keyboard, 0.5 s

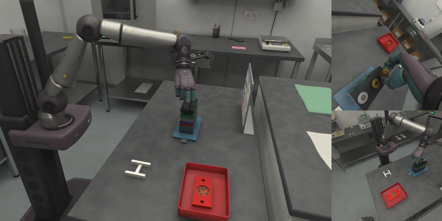R 93 428 820, 0 100 -1, 10 -1 -99, 20, tips 14 29 124, 24 65 126, 5 63 125, -10 42 56, -22 42 51. Base. Camera 573, 1 49 87, 100 -1 0

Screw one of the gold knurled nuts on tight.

> a2 r1 s3 x15 index -1 -1 -1
